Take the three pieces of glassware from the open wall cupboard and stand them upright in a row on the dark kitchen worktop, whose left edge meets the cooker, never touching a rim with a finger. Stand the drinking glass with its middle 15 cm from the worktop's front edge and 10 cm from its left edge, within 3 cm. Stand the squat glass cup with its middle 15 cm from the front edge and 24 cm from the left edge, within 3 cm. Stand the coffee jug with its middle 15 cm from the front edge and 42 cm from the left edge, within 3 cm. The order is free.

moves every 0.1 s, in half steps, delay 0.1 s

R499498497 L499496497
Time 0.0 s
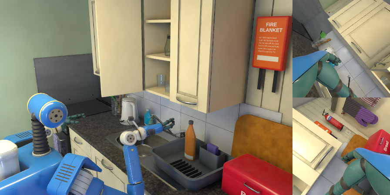C516 R520623570541483590591500458096t515488623i521606624m504606625e483708506 L388650647598483491491504400096t515512623i521394624m504394625e302720581

B502496496
B506486486
B511473474
B515461463
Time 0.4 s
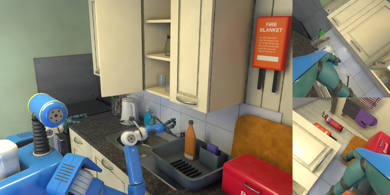C516 R526622563545483588589499454096t515488623i521606624m504606625e490708499 L398651646597482487487504401096t515512623i521394624m504394625e311719582

B518451454
L516492485 B520446450
B520446448
B519450450
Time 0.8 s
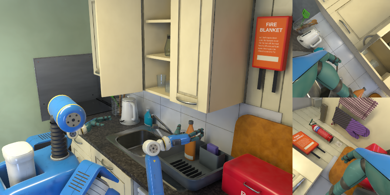C516 R560623528558483580581500442096t515488623i521606624m504606625e511709472 L445650629594483472472505404096t515512623i521394624m504394625e347720581

B517456457
B514465466
B509478477
B504491490
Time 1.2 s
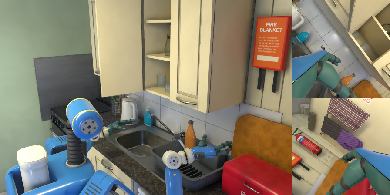C516 R578624502565483574575500434096t515488623i521606624m504606625e523708453 L475650614591483462462505407096t515512623i521394624m504394625e371720578

hold
hold
R493494506
hold
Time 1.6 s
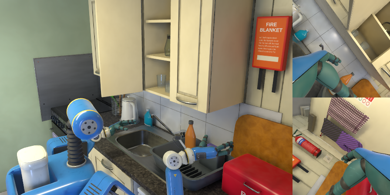C516 R576622504565483574575499433096t515488623i521606624m504606625e523708453 L473651616591482462462504407096t515512623i521394624m504394625e372719578

hold
hold
hold
hold
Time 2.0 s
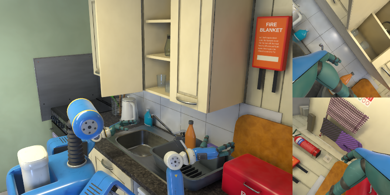C516 R577623502566483573575500433096t515488623i521606624m504606625e524708453 L474650615591483462462504408096t515512623i521394624m504394625e372720578

hold
hold
R499496497 L499494497
R499490497e500492500 L499490497e502492501
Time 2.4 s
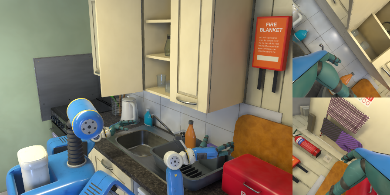C516 R577622503566483573575500433096t515488623i521606624m504606625e524708453 L474650615591483462462504408096t515512623i521394624m504394625e372719578

R499482497e500484500 L499482497e500484500
R497474496e498476499 L499474497e500476500
R497466496e498470499 L497466496e500468500
R499460497e500462500 L497458496e502462501
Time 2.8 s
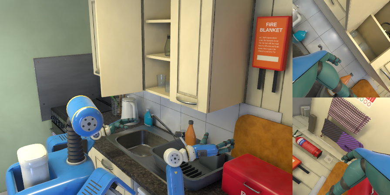C516 R577616503566483573575500433096t515488623i521606624m504606625e524703453 L474644615591483462462504408096t515512623i521394624m504394625e372714578

R499454497e503458504 L499452497e503458504
R499446497e506452505 L499446497e505456509
R499448497e505452504 L499448497e504456506
R499456497e500458500 L499454497e502458501
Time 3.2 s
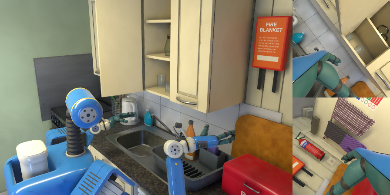C516 R577607503566483573574500433096t515488623i521606624m504606625e525693454 L474635615591483462462504407096t515512623i521394624m504394625e373705579

R497458496e498462499 L499458497e501458498
R498454495e500458500 L499454497e502458501
R500452496e502456501 L499452497e501456503
R499458497e500460500 L499456497e500458500
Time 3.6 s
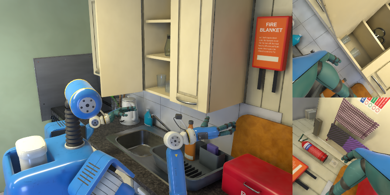C516 R577598503566483573575500433096t515488623i521606624m504606625e525684454 L474625615591483462462504408096t515512623i521394624m504394625e373696579

R499456497e500460500 L499456497e500458500
R499458497e498460499 L499458497e501460498
R499454497e500458500 L499454497e502458501
R497456496e500460500 L499456497e500458500
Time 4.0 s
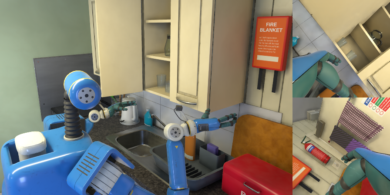C516 R577589503566483573575500433096t515488623i521606624m504606625e524675454 L474617615591483462462504408096t515512623i521394624m504394625e373687579

R497458496e498460499 L499456497e500460500
R499456497e500458500 L498456495e502458501
R499456497e500460500 L498456495e502460501
R500458496e500460500 L499456497e502460501
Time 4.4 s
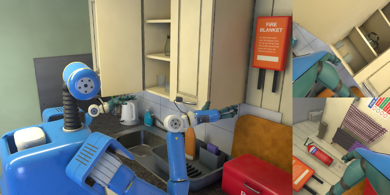C516 R577580503566483573575500433096t515488623i521606624m504606625e525666454 L474608615591483462462504408096t515512623i521394624m504394625e373678579

R500460496e498462499 L499458497e500460500
R499456497e500460500 L499456497e502458501
R497458496e498460499 L499458497e501460498
R497458496e498460499 L499456497e503460499
